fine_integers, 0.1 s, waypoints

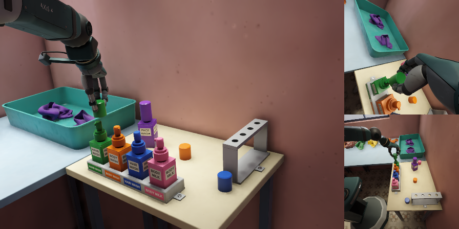R 513 300 999, -3 -2 -100, 85 53 -4, 30, tips 15 23 124, 24 67 126, 6 68 126. Base. Camera 7 -395 1269, 71 61 -35, 63 -78 -7
51325,29972,99914,-15137,-27332,547,2986,1512,2290,12407,2369,6737,12575,636,6815,12557,0,0,0

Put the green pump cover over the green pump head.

50806,30523,99110,-15087,-27322,568,1539,1599,3565,12136,2277,6131,12396,637,6189,12319,9,2,-2
